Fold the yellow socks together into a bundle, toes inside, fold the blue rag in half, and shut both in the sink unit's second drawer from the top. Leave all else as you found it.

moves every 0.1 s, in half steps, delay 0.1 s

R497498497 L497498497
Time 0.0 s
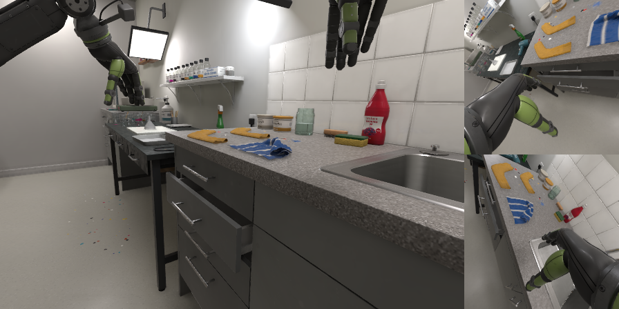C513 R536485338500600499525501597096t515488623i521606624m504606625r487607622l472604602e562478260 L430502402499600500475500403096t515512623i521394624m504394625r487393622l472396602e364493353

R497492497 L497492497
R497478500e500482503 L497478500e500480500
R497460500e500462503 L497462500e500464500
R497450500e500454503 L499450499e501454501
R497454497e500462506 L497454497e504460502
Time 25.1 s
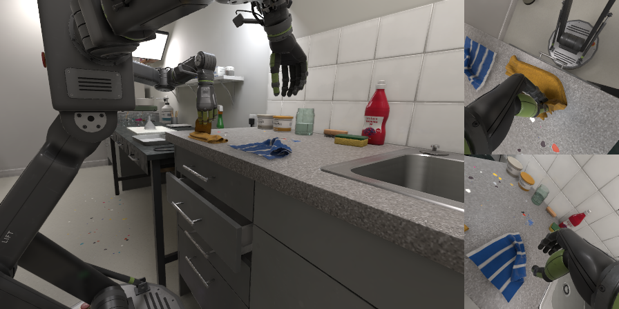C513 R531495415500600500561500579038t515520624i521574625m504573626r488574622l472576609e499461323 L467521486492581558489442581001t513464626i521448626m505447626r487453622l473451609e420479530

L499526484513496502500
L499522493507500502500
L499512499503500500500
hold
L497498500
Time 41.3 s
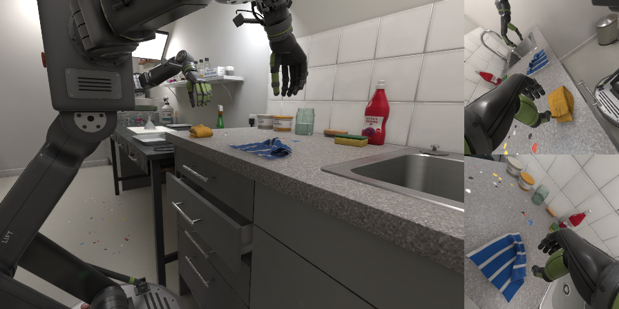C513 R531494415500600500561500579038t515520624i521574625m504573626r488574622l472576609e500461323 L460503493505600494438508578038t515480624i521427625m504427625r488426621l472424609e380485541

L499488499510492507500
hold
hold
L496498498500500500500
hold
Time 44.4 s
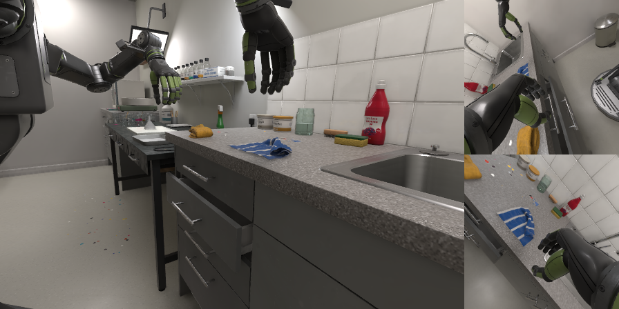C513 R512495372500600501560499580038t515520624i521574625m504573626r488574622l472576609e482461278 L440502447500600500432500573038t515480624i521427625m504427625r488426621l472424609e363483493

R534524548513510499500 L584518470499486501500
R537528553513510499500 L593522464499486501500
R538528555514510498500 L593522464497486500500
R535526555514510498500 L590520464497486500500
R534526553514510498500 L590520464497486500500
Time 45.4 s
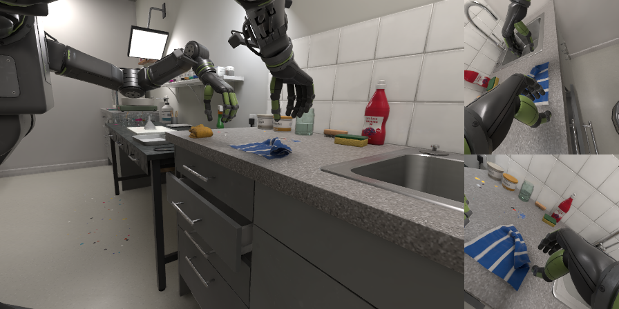C513 R532510400504597523573481566038t515520624i521574625m504573626r488574622l472576609e493467298 L488514430497600496416499554038t515480624i521427625m504427625r488426621l472424609e405487476

R533530552513510496500 L583526468497486500500
R524540540510508496500 L566536474499488499500
R515550527507504496500 L544544483499492499500
R505554514 L519550493
R500548506 L503546500e500518492
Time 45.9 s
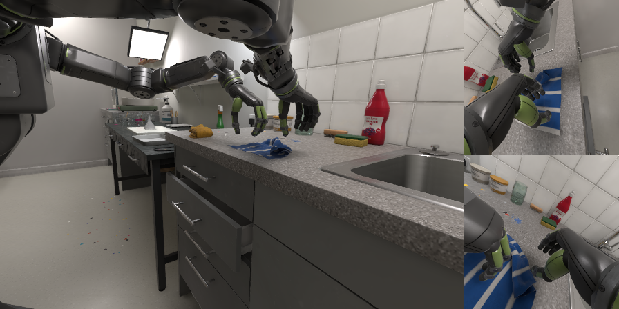C513 R540521412508594532576473559038t515520624i521574625m504573626r488574622l472576609e496475309 L509523422496600494410499544038t515480624i521427625m504427625r488426621l472424609e419487460

R497538500500502500500 L497532500
R496526498 L496520501
R497518500 L497514500
R497516500 L499512501
hold
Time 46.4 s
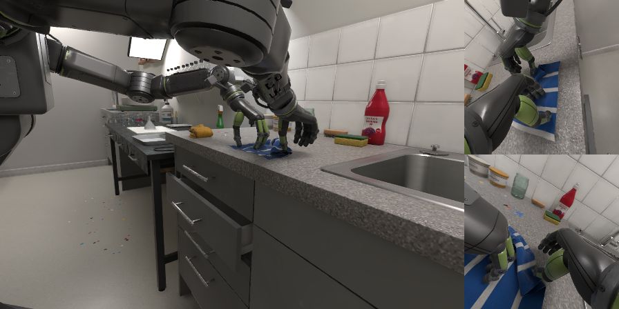C513 R540531413509594533577473558038t515520624i521574625m504573626r488574622l472576609e496480310 L510532422497600494410500544038t515480624i521427625m504427625r488426621l472424609e419491459

R497500500 Lm500499501
L496500501
hold
R499500501
R500500503t499499501 L496502501
R503500503 L496504501
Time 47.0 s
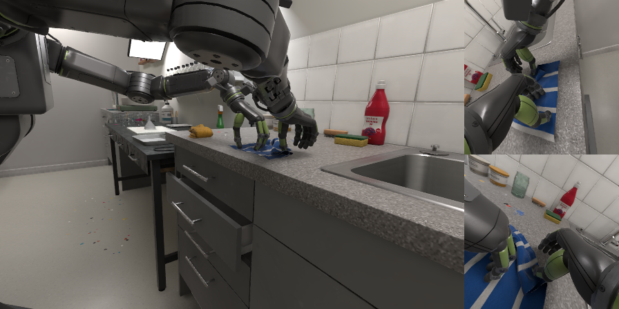C513 R540532413509594533577473558037t515521624i521574625m504573626r488574622l472576609e495481311 L510532422497600494410500544037t515480624i521427625m504427625r488426621l472424609e419491459

R511502503 Lm501498501
R521502505
R529504508
R534504512 L497504500
R538504514t498498500 Lt500500501
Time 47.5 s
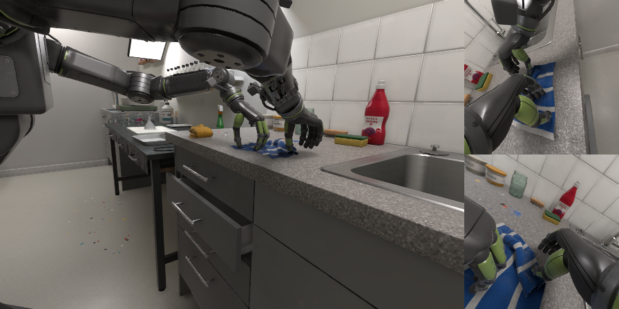C513 R546532415508594533577473558037t516521625i521574625m504573626r488574622l472576609e496480314 L510532422498600494410501544038t515480624i521427625m505427625r488426621l472424609e419492459

R539504515 Lm500498502
R538504519 Lm499498502
R538506522t497499500
R533506524 Lm499497501
R529506522
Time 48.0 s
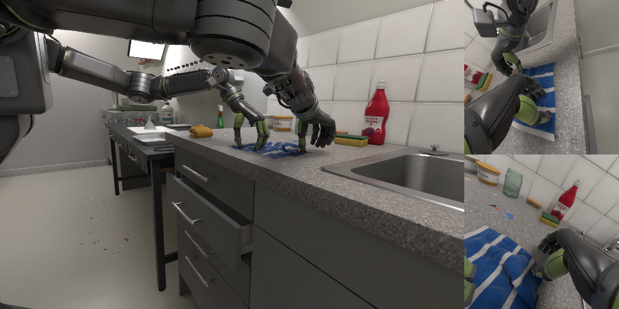C513 R557532420508594533577473558038t515520625i521574625m504573626r488574622l472576609e497479325 L510532422498600494410501544037t515480625i521427625m504428625r488426621l472424609e419492459

R525506520
R519506518e499498537
R511506512
Rt499499500 Lm500496501
Lt500500499
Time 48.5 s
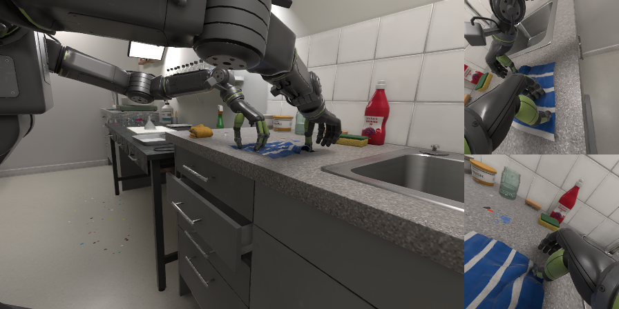C513 R561532424509594533577473558038t514520625i521574625m504573626r488574622l472576609e497478332 L510532422497600494410501544037t515480625i521427625m504427625r488426621l472424609e419492459

R499506499
R499502499 L496502501t500498499i500499500m500498500r500503500l500503500
R499486499t500499500 L496486501t500494499i500502500m500501500r500505500l500505500
R497468497 L491468503500498500500t501489499i500504500m500503500l500505500
R489452491499498499500 L464456512500492497500t501484497i500507499m500505499r500503500
R478452480496498501500t501501500 L430454522500484494500t500504501i500499500m500501500r500497500l500497500
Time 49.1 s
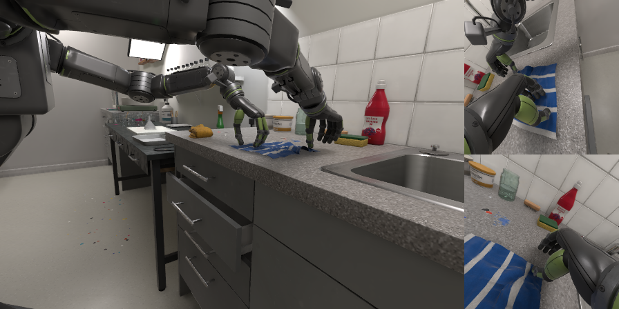C513 R562529423509594532577473558039t514519624i521574625m504573626r488574622l472576609e497476331 L509529423498600494410501543028t516472623i521429625m504428625r488431621l472429609e418490460

R471460475493498501500 L407462530500478492500m500499500
R470468474493498501500 L401470533502476490500i500496501m500498501
R481480480494498503500 L427482525500482494500
R492492488 L469492510499492499500
hold
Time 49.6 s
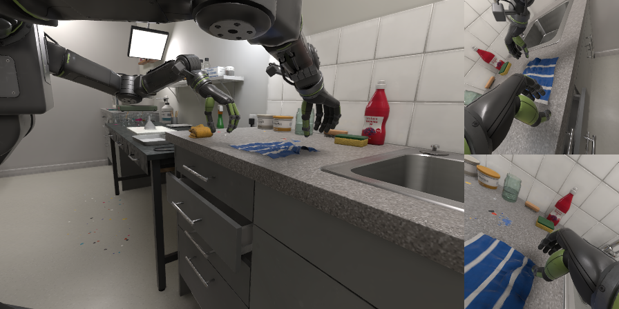C513 R556521417507596527576478561038t515520624i521574625m504573626r488574622l472576609e498470323 L488521429506600494404507526035t515478624i521427626m504428625r488427621l472426609e400492477

R500500500
R494494497 L489496503501498499500
R486486491497500500500 L464490509502492496500
R481478482494498500500 L439486520500486494500
R474472475493496501500 L416482527502480493500
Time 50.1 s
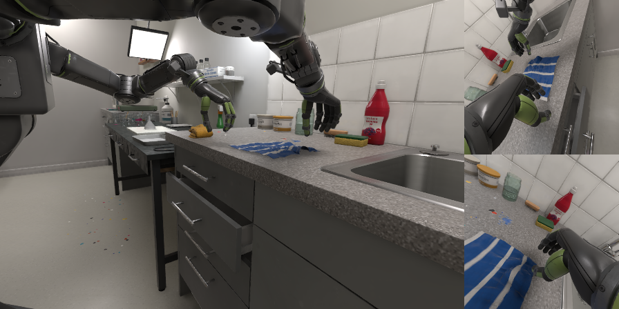C513 R555520416506596526576479561038t515520624i521574625m504573626r488574622l472576609e498470321 L484520430507600495403508522035t515478624i521427626m504428625r488427621l472426609e397493479

R471468469491496503500 L403486531503474492500
R470468465491496503500 L399500533503474492500
R471472464490496501500 L406526531502476493500
R470478465489496503500 L420558526502478496500
R471484467489496503500 L432580521502480496500
